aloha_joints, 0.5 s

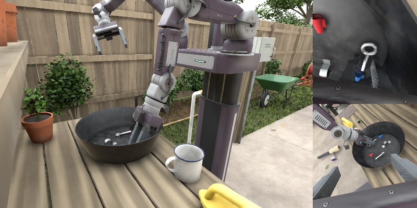R joints 27 38 92 47 79 67, 453 -180 346, 8 76 -64, 91 -32 -27, 110. L joints -5 73 101 6 -22 -2, 523 155 20, 46 0 -89, 1 100 0, 28. Torso joints 831. Camera 760 639 386, -53 -78 -34, -83 56 3
[-0.090, 1.275, 1.764, 0.106, -0.380, -0.027, 0.25, 0.475, 0.670, 1.602, 0.817, 1.370, 1.170, 1.00, 0.831]

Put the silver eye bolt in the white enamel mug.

[-0.090, 1.250, 1.782, 0.109, -0.373, -0.030, 0.00, 0.475, 0.670, 1.602, 0.817, 1.370, 1.170, 1.00, 0.831]
